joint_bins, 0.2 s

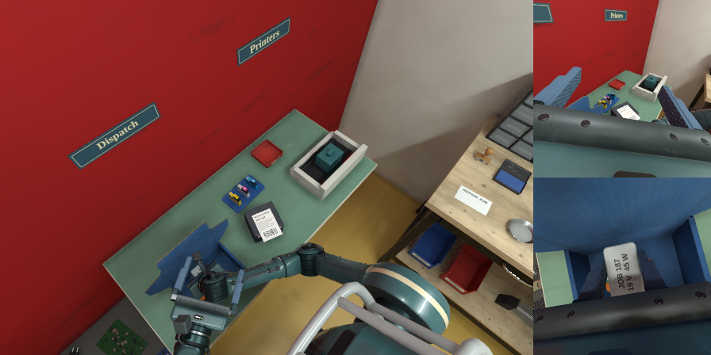R joints 45 0 -61 87 8 -93 -117, 525 38 116, 57 -4 -82, -5 -100 1, 43. L joints 36 23 -18 140 -123 66 1, 400 26 448, 52 -85 -7, -85 -51 -14, 110. Torso joints 501. Base. Camera 192 82 1141, 35 -39 -85, -73 -68 0

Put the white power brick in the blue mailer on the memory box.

131 122 126 119 127 131 128 83 128 128 128 128 128 128 128 255 128 128 128 128
